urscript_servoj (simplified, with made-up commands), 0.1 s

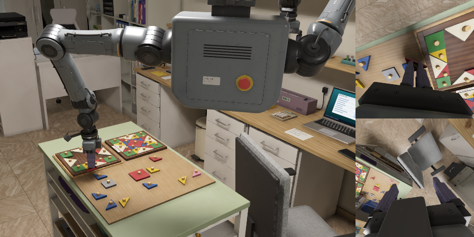R joints 140 29 -129 98 -75 40 149, 496 -219 531, 0 0 -100, 0 -100 0, 94. L joints 32 95 -95 107 -28 -11 20, 167 543 69, 0 0 -100, 97 26 0, 11. Torso joints 708. Base. Camera -1138 -34 866, 91 15 -39, 17 -99 2
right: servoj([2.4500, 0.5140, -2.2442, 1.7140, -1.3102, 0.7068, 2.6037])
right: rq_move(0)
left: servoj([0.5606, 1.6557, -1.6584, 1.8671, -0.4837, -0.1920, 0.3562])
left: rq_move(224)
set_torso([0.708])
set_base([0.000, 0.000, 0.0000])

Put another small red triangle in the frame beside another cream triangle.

left: servoj([0.5842, 1.6263, -1.6089, 1.7277, -0.5491, -0.0914, 0.3155])
left: rq_move(254)
